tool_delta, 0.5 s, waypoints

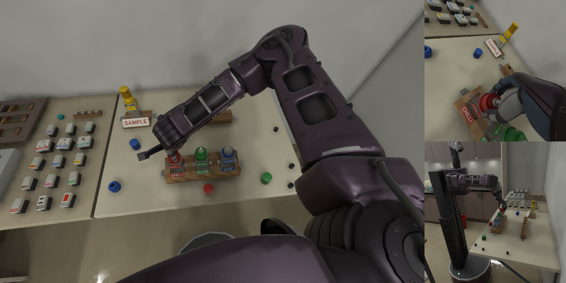R -126 519 280, 8 98 -18, -40 20 89, 29, tips 12 18 104, 21 59 105, 5 60 105, -8 36 47, -18 35 43. Base. Head -19 58. Camera 655, 0 84 54, 100 0 0

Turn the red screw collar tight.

R500500499501486431511t500492499i500506500m500506500r500500500l500500500 E501500
